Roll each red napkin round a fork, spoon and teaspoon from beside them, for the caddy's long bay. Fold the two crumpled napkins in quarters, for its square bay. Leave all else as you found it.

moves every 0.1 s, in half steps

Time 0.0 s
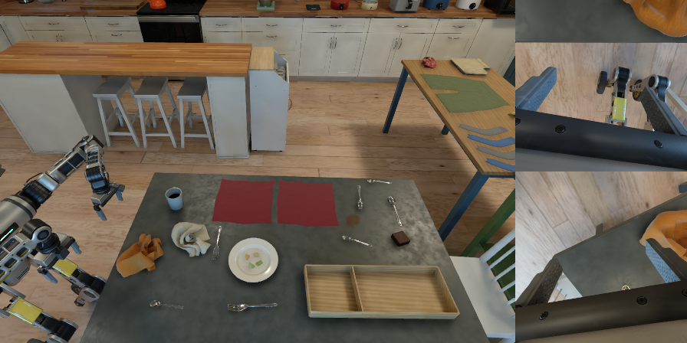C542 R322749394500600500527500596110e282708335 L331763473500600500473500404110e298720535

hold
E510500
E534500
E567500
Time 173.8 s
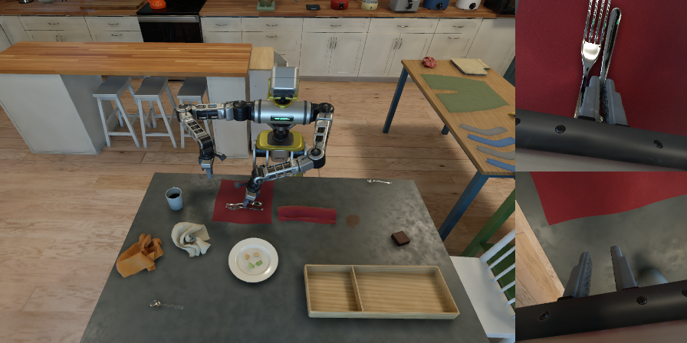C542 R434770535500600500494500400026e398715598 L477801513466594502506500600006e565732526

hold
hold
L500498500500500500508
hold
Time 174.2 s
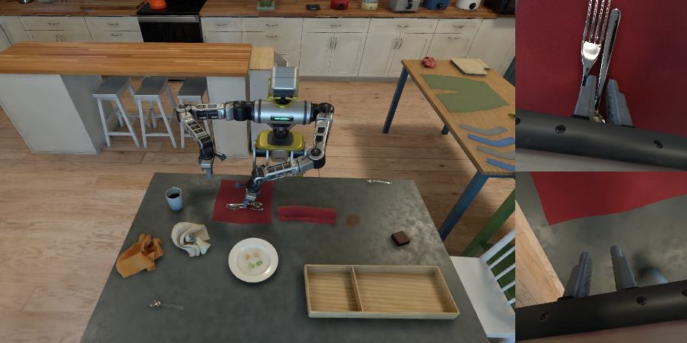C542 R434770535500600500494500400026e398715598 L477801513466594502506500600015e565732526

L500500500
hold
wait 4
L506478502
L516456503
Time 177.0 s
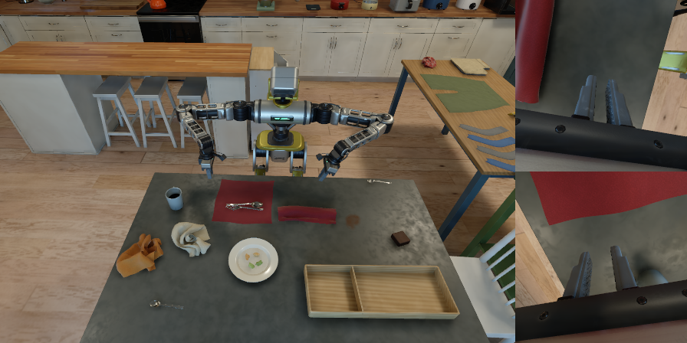C542 R434770535500600500494500400026e398715598 L579775534466594502506500600014e655716576

L602504522
L602504522
L602506522e500502592
L600506522e497506582
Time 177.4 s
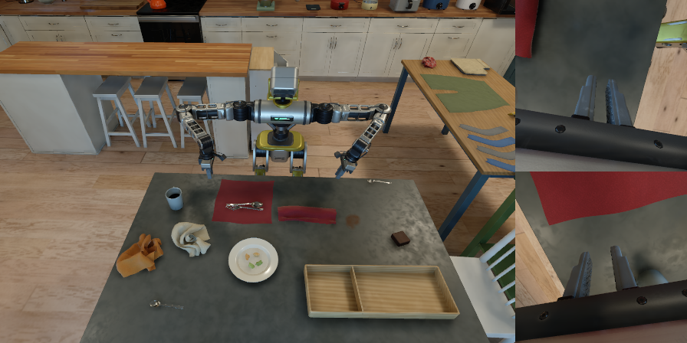C542 R434770535500600500494500400026e398715598 L601775539465594502506500600014e658716599

Re500502500 L600508522e492506571
L600510522e490500559
L600512522e491498549
L600512522e490500537
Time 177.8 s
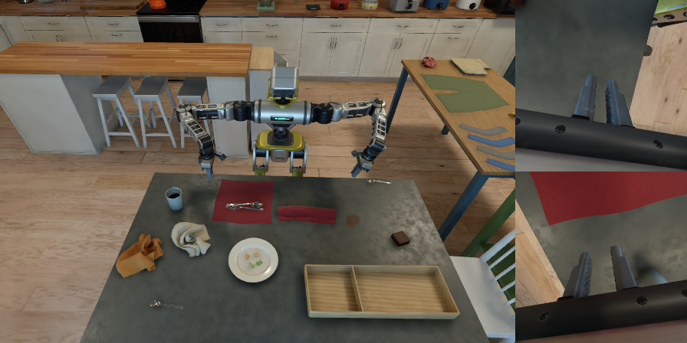C542 R434770535500600500494500400026e398715598 L621777543465594502506500600014e656716612

L600514522e492502531
L600516522e495500516
L600520522e496502508
L598524522e500502500
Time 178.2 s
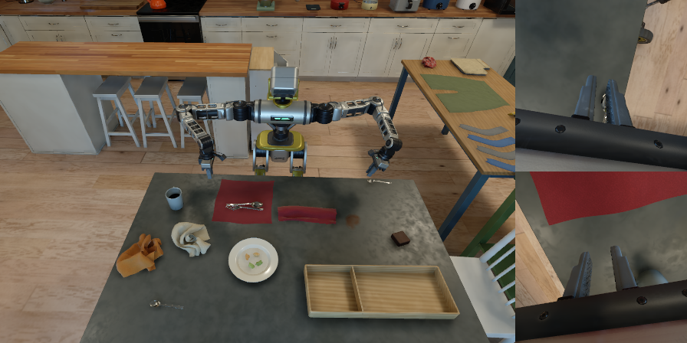C542 R434770535500600500494500400026e398715598 L646781548465594502506500600014e655717617

L595530520500500500500e502504492
L589536519
L565540512
L539538508
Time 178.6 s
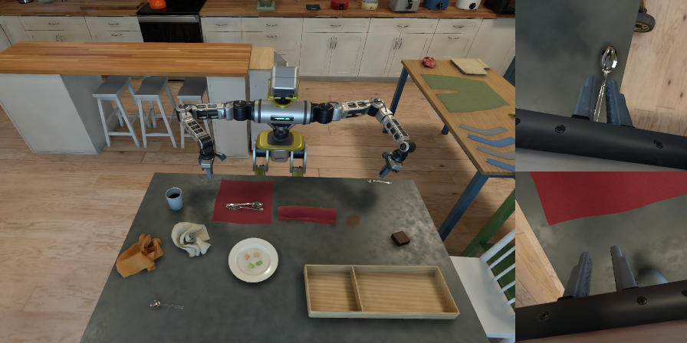C542 R434770535500600500494500400026e398715598 L664789552465594502506500600014e655717614

L516522503
hold
L500500500
hold
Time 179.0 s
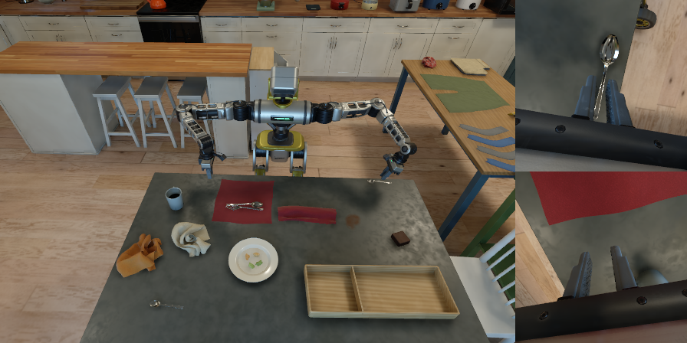C542 R434770535500600500494500400026e398715598 L666791552465594502506500600014e656717613

L500502500500500498512
L496508500
L494516502500498500500
L494520502
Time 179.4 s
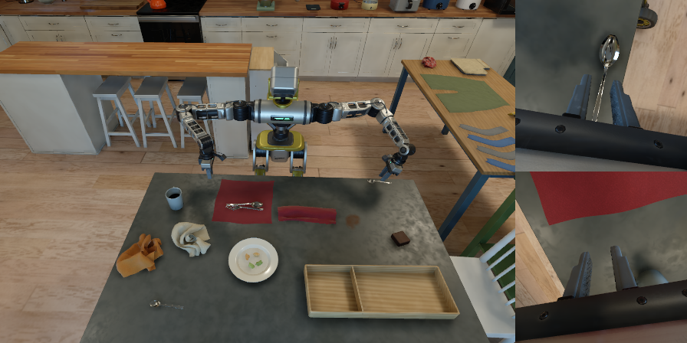C542 R434770535500600500494500400026e398715598 L666793553466594502506500600026e656717613

L494518502500498500500
L494518502500498498500
L494518502500498498500
L496518502
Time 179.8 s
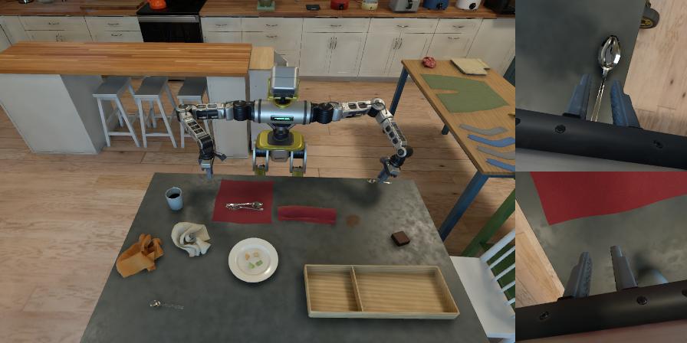C542 R434770535500600500494500400026e398715598 L664798553467594502504500600026e656717613

L500518500
L500518500
L500516500
L500510500
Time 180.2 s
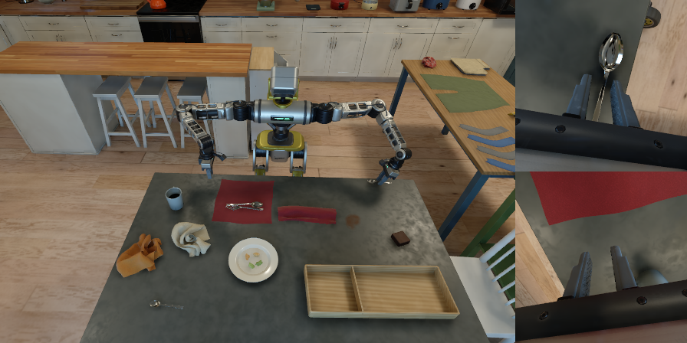C542 R434770535500600500494500400026e398715598 L664801553466594502504500600026e656718611

hold
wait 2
L500500500500500500494
hold
hold
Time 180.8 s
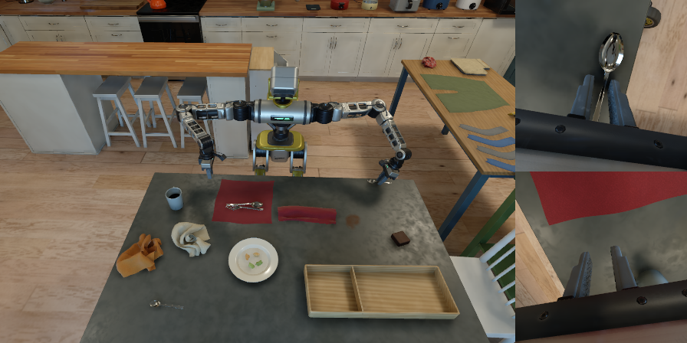C542 R434770535500600500494500400026e398715598 L664802553466594502504500600020e656718611

L502498500500500500494
hold
L500500500500500500495
hold
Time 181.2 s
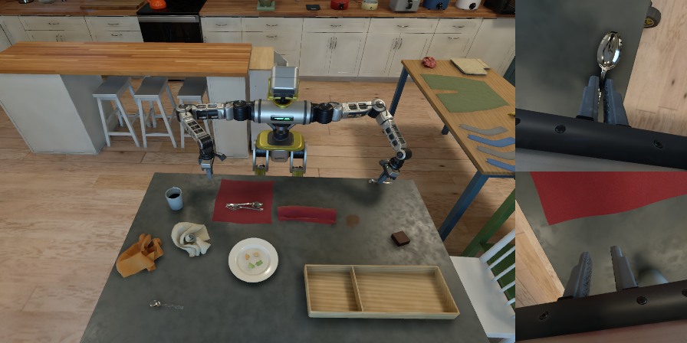C542 R434770535500600500494500400026e398715598 L664802553466594501504500600008e656718611

L500500500500500500497
L500500500
hold
hold
L500500500500500500497
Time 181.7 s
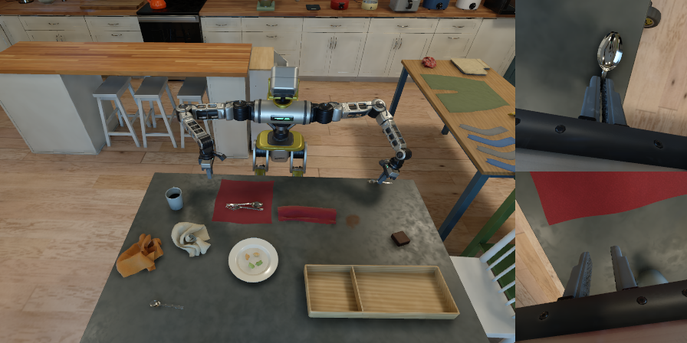C542 R434770535500600500494500400026e398715598 L664802553466594501504500600005e656718611

hold
hold
L492480498500500500504
L480458495
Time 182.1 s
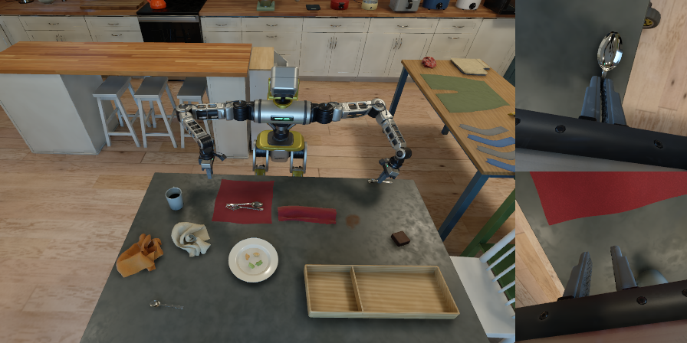C542 R434770535500600500494500400026e398715598 L663799553467594501504500600005e656717612

L453444491
L429442484e493500524
L413448479e495502518
L404458478e498500506
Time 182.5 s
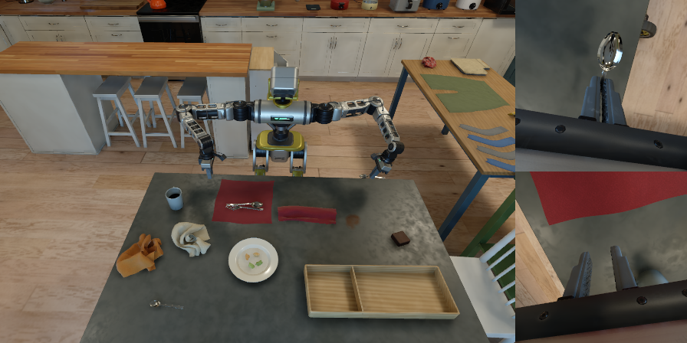C542 R434770535500600500494500400026e398715598 L650788550467594501504500600005e655717617

L400468478e502498496
L400474476e505498486
L398478476e507500476
L398480476
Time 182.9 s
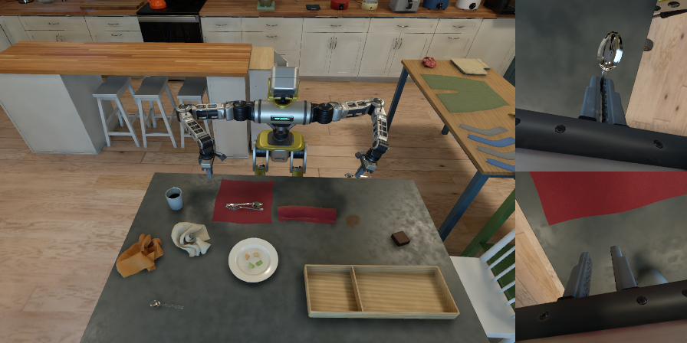C542 R434770535500600500494500400026e398715598 L624781545467594502504500600005e655716614

L398482476
L398486476
L398488476
L398488476
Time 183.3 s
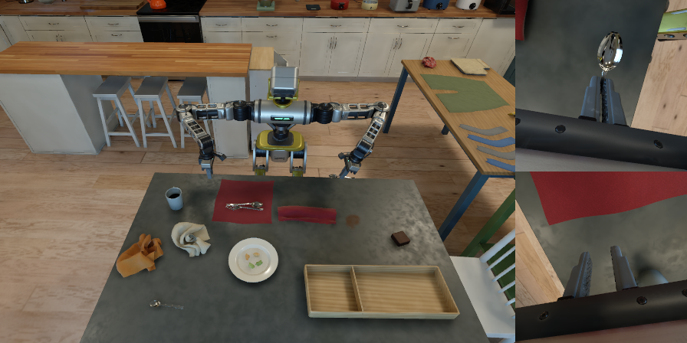C542 R434770535500600500494500400026e398715598 L602778540467594502504499600005e657716601

L396490476
L396492476
L396492476
L398494474500500502500
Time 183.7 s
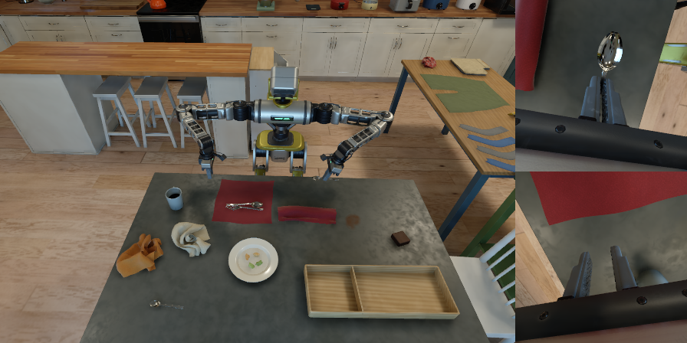C542 R434770535500600500494500400026e398715598 L579776534467594502504499600005e656716579

L398496474e463496384
L396496476e451492385
L396498476498500500500e439492390
L396500476
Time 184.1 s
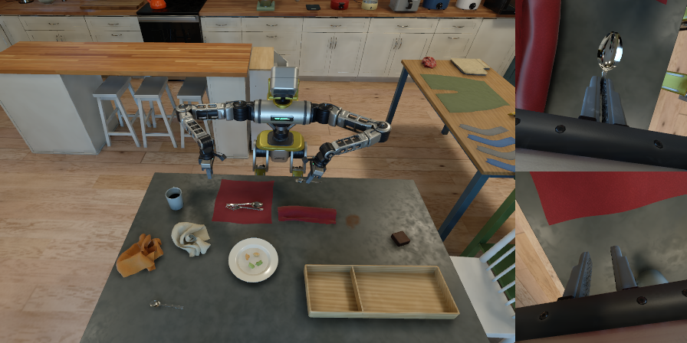C542 R434770535500600500494500400026e398715598 L556776529467594502505500600005e644715553

L396498476
L396500476500500502500
L396502476
L396504476e406498434
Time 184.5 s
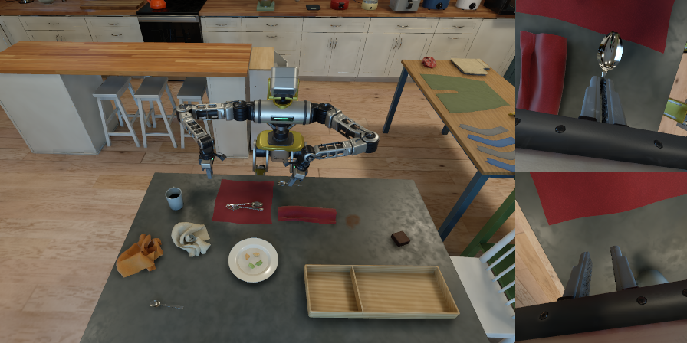C542 R434770535500600500494500400026e398715598 L533776524466594502505499600005e625716534

L398506476
L398508476
L398510476
L398510476
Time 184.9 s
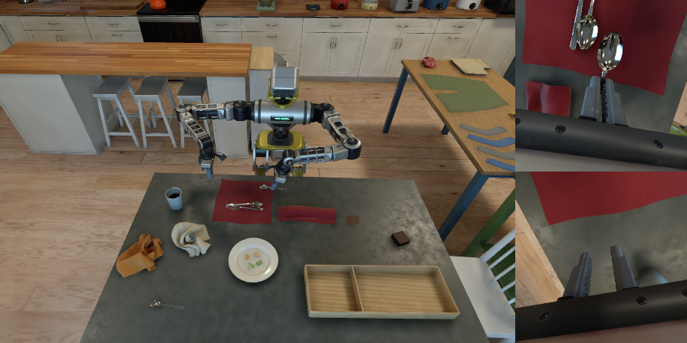C542 R434770535500600500494500400026e398715598 L510778519466594502505499600005e603717524

L398512476e397506480
L398516476498502502500
L400520476
L402526476
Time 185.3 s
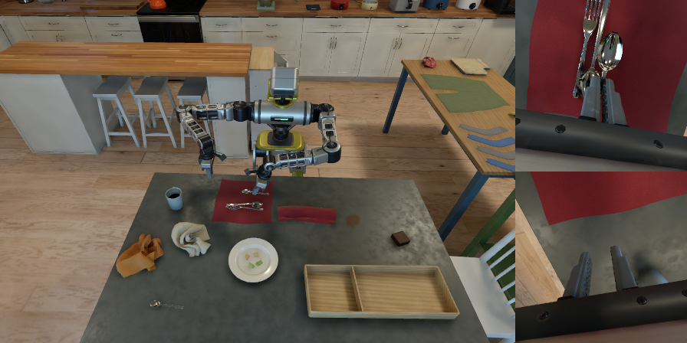C542 R434770535500600500494500400026e398716598 L488782514466594502506500600005e580720522

L404534476
L410542477
L437544482
L467542488e457520517
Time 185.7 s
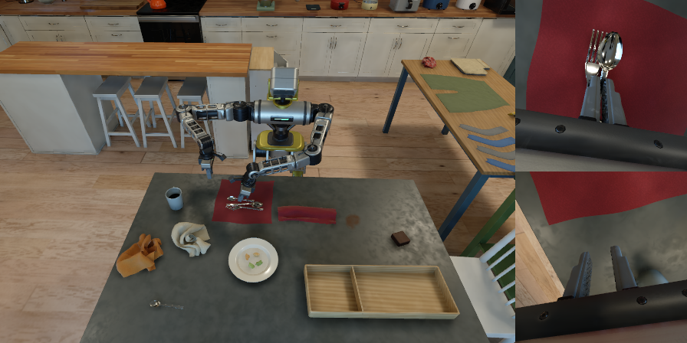C542 R433770535500600500494500400026e398716598 L471790511466594502506500600005e560727526

R500500500 L490526493
L498508498500500500500
hold
L500500500
hold
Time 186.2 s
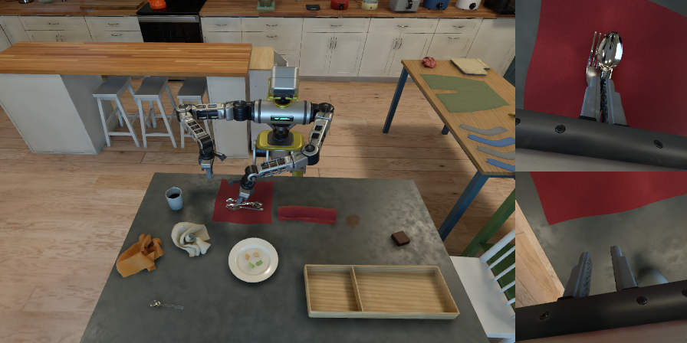C542 R433770535500600500494500400026e398715598 L470793510466594502506500600005e557728527

L500506500
L500510498
L500512498
L500512498
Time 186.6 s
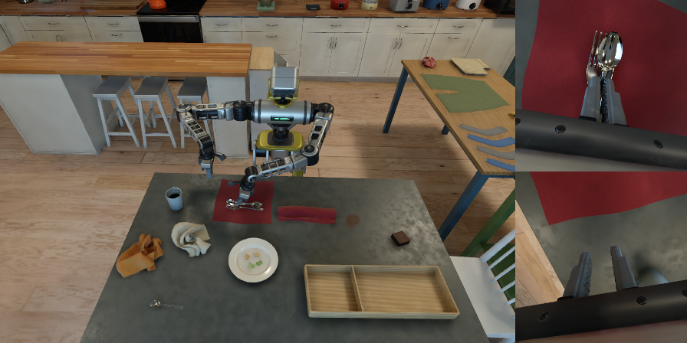C542 R433770535500600500494500400026e398715598 L470795510466594502506500600005e557729528

L500510498500502500500
L500510498
hold
hold
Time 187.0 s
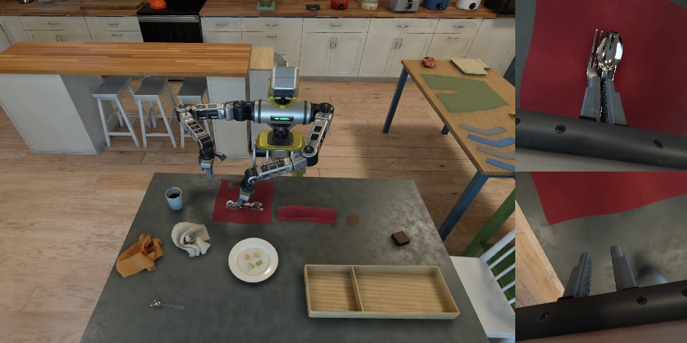C542 R433770535500600500494500400026e398715598 L470797510466594502507500600005e556731528

hold
L502500500500500500511
hold
hold
hold
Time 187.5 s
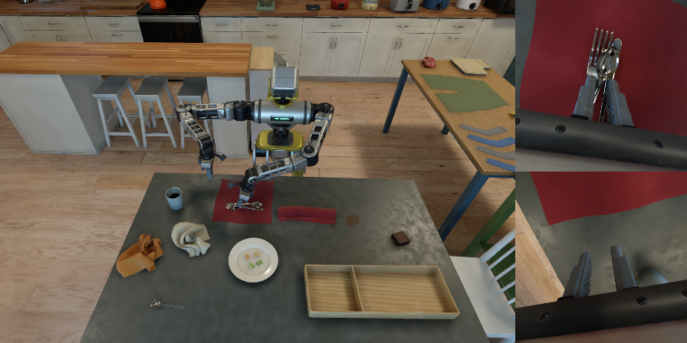C542 R433770535500600500494500400026e398715598 L470797510466594502507500600016e557731528

hold
hold
hold
hold
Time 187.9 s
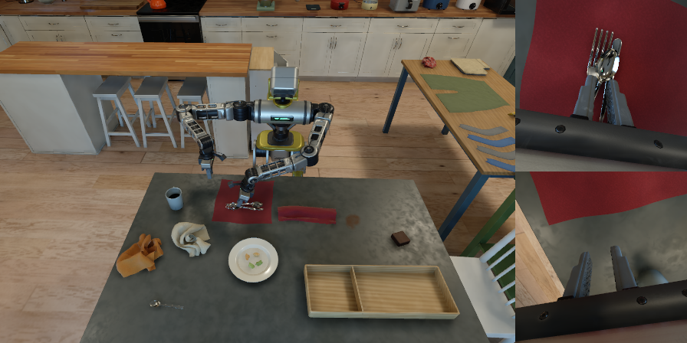C542 R433770535500600500494500400026e398715598 L470797510466594502507500600016e557731528

R500500500500500500529 L500488498
R500500496 L502472498
R503504486 L512458493
R505508476 L521452487
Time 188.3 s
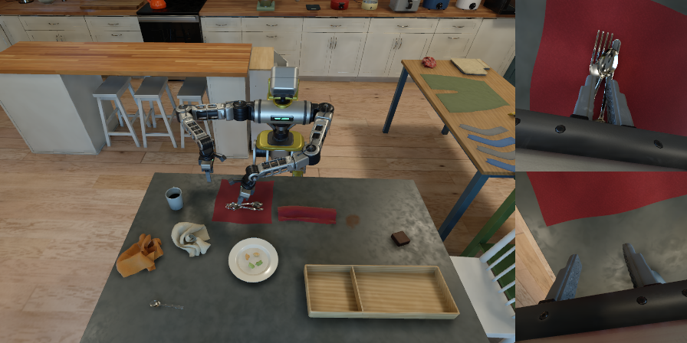C542 R434771533500600500494500400055e398715597 L472790509466594502507500600016e558728527

R508510463 L533458480500500496500
R509514453 L543468475499500490500
R509518445 L548480471499500486500e520476493
R511520443 L550488471499500486500e518476493
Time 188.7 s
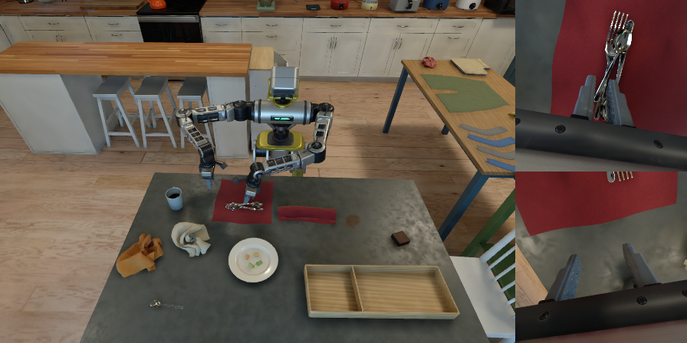C542 R436774523500600500494500400055e400716587 L481784503473596501507500600016e564723524

R513520445 L552496471501498486500
R513520445 L550502471501500484500
R511524445 L548508471499500484500
R511526447 L546512473499500484500
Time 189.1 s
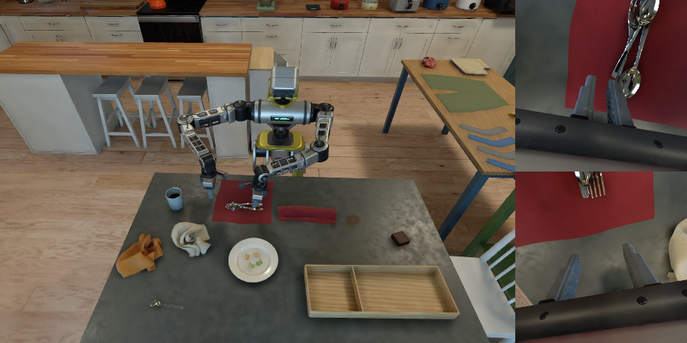C542 R438779512500600500494500400055e404717575 L491784497483598501506500600016e566720523

R513528447 L546516473499500484500
R513532449 L543520475499500484500
R513534451500500500500 L541524477499500486500
R513536455 L535526480499500488500
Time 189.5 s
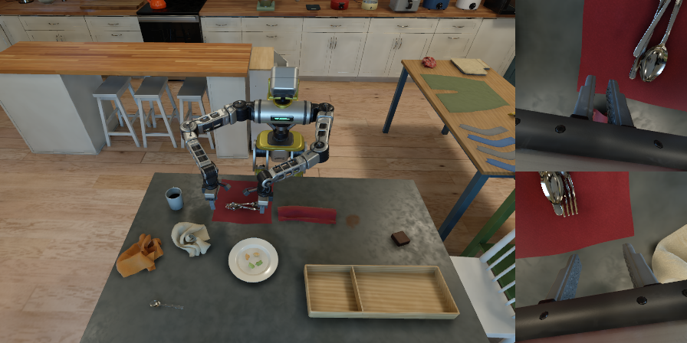C542 R441787499500600501494501400055e409720565 L501789491495600501506500600016e567721523

R516542459 L531530482499500488500
R516544465 L523532487500500492500
R513538475 L514528493500500496500
R507528486 L506520498
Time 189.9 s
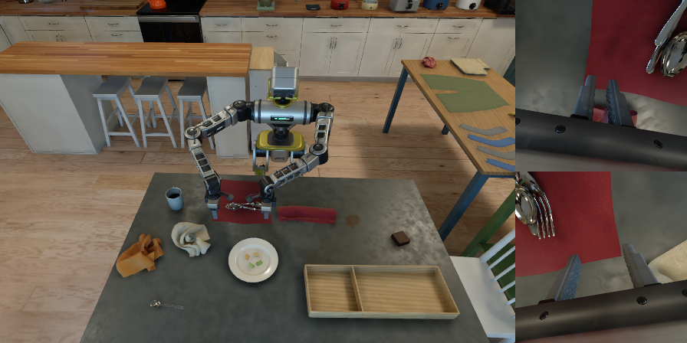C542 R444795493500600501494501400055e415724557 L506796488500600501506499600016e566724524

R504516494 L500512500
hold
hold
hold
R500504500 L500504498500500500539
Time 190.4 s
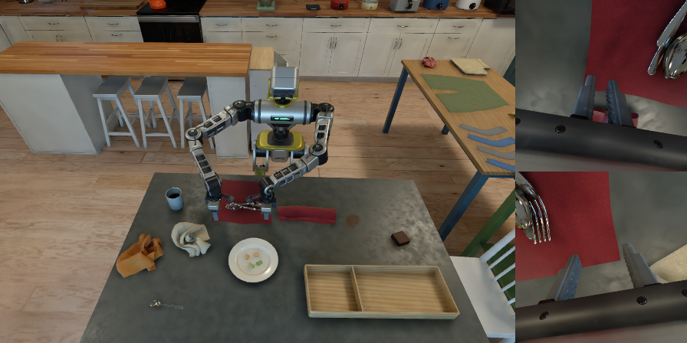C542 R444797492500600500494500400055e416725556 L506797488500600500506500600016e566725524

R500510498 L500510496e490498501
R500514498 L500514496
R500514498 L500514496
R500514500 L500514498
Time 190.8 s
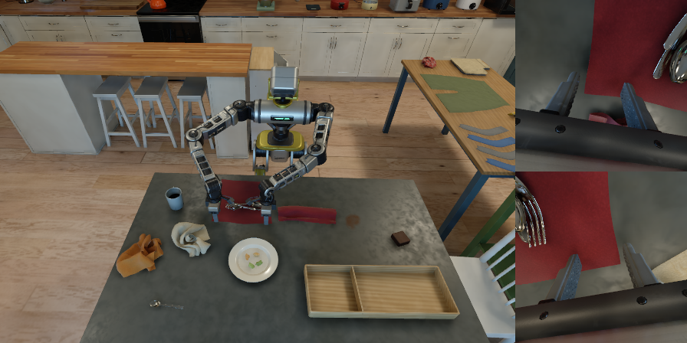C542 R444800492500600500494500400055e416726556 L506800488500600500506500600055e565726525

R500512500 L500512498
R500510500 L500512500
R500510500 L500512500
hold
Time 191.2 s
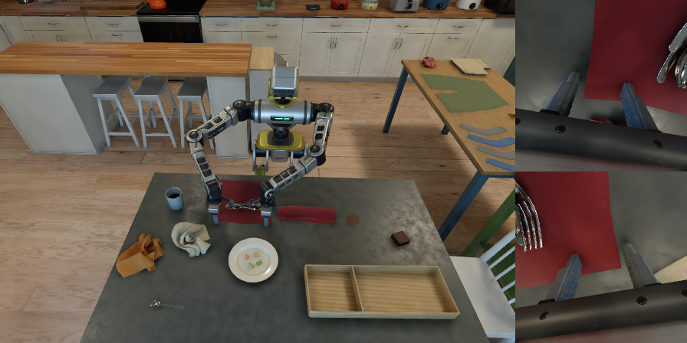C542 R444802492500600500494500400055e417727556 L506802487500600500506500600055e564728525

R500502500
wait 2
R500502500 L500502500
L500504500
R500504500 L500506500
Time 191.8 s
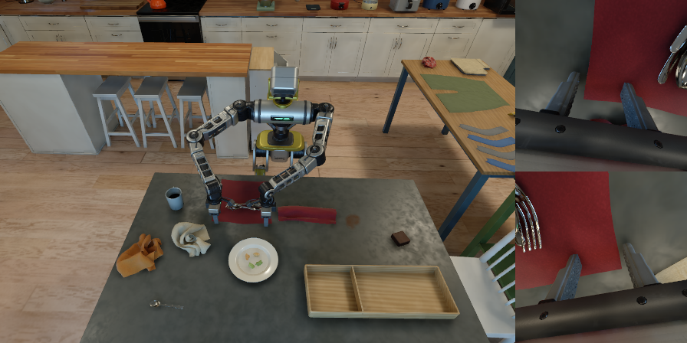C542 R444802492500600500494500400055e417727556 L506803487500600500506500600055e564728525

L500508500
L500510500
R500504500
hold
L500508500
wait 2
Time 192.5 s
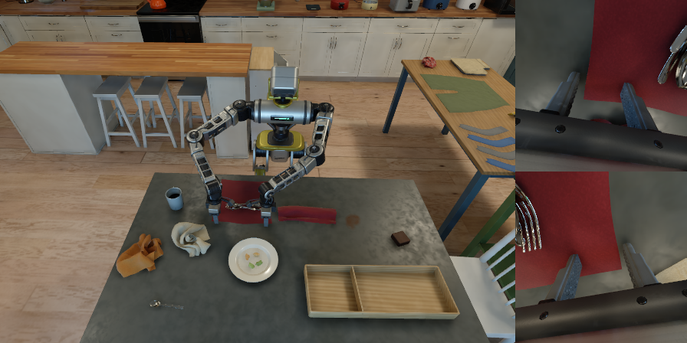C542 R444802492500600500494500400055e417727555 L506803487500600501506499600055e563728525

R500504500500500500497 L500508500498498500497
hold
R500504500500500500497 L500508502500500500500
L500508500500500500497
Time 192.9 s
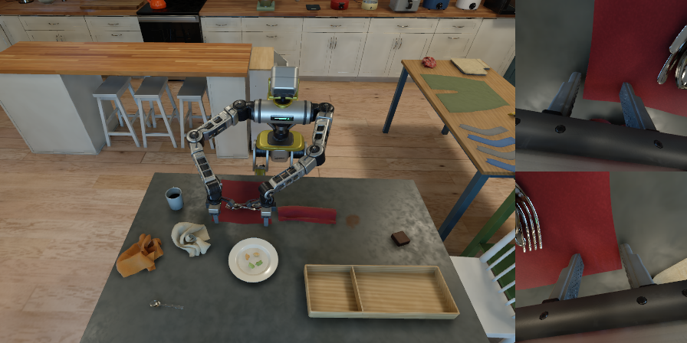C542 R444802492500600501494501400049e417728555 L506803488500600501506499600052e563728525

R500504500500500498497 L500506500
L500506498498500500497
R500506500500500500497
L502506498498500500497
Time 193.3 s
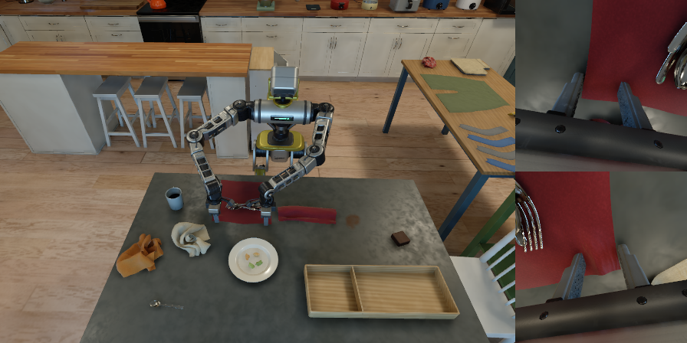C542 R444802492500600501494501400043e417728555 L506803488500600501506499600046e563728525

R500506498500500500497 L502508498
L502508498500500500497
R500506500498502500497
L502508498500500500497
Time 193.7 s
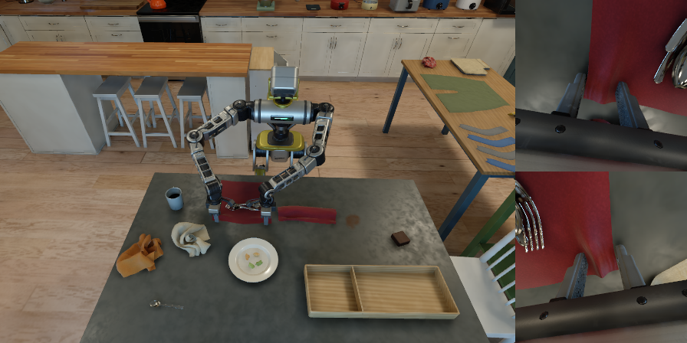C542 R444802492500600501494501400038e417728555 L506803488500600501506499600040e563728525

R498506500500500500497
L502506498498498500497
R500506498500500500497
L502508496498500500497
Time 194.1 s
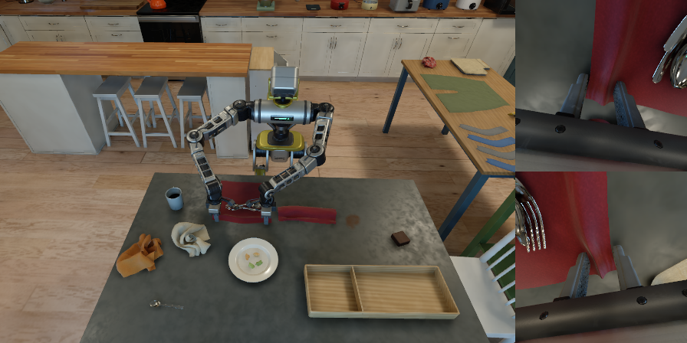C542 R444802492500600501494501400032e417728555 L506803488500600501505499600035e564728525

R500506498498500500497
L502508498500500500497
R498506500500500500497
R498508500 L502508498500500500497
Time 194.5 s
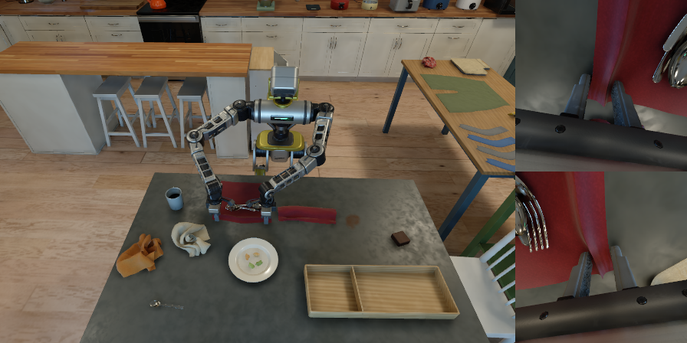C542 R444802492500600501494501400026e417728555 L506803488500600501506499600029e564728525

R498508498500500500497
L502508498498500500497
R498506500500500500497
L502510498500500498497
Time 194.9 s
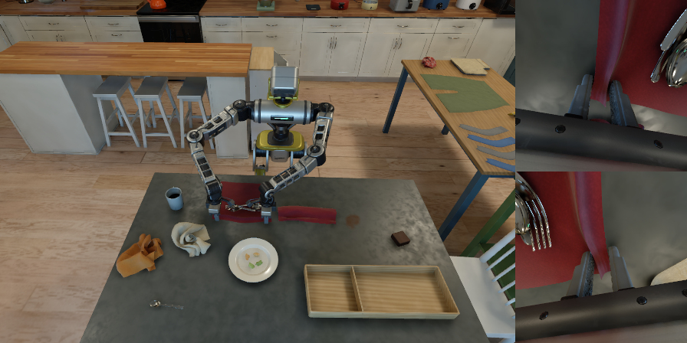C542 R444802492500600501494501400021e417728555 L506803488500600500506500600024e564728525

R500508498500500500497
L502508498500500500497
R500508500500500500497
L500508496498500500497
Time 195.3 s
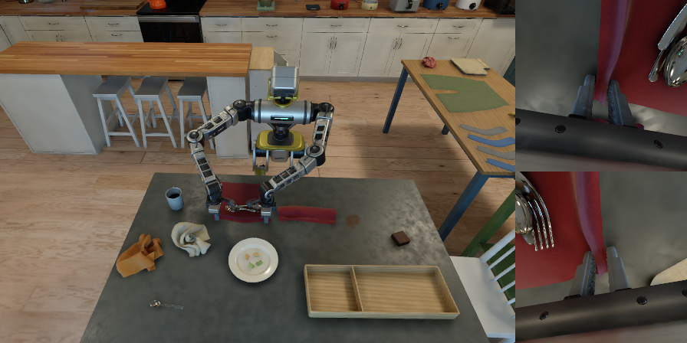C542 R444802492500600501493501400016e417728555 L506803488500600501506499600018e564728525

R498506500500500500497
L502508498500500500497
R498506500500500500497
L502508498500500500497
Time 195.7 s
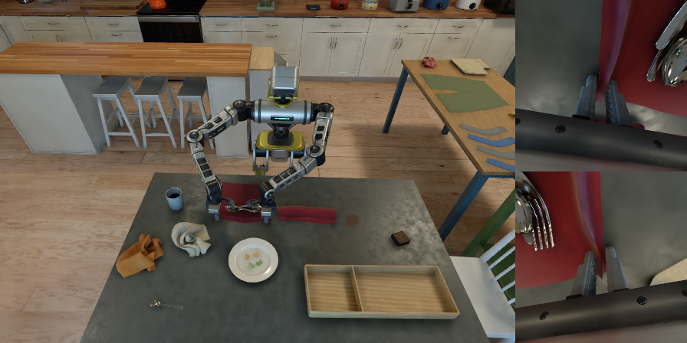C542 R444802492500600501494501400013e417728555 L505803488500600501506499600014e564728525

R498508500
hold
L502510500
R498508502
hold
L502508500
L502508502
